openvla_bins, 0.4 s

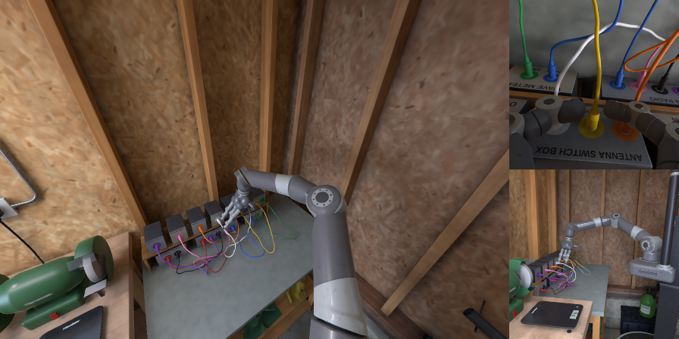R -71 253 964, -9 79 60, -80 30 -52, 19, tips 0 -22 157, 30 124 157, 0 20 160, -30 110 169. Base. Camera 847, 0 -87 -50

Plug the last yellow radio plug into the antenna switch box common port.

145 112 91 126 130 128 81 128 117 130 128 128 128 128 140 130 128 129 126 128 128 128
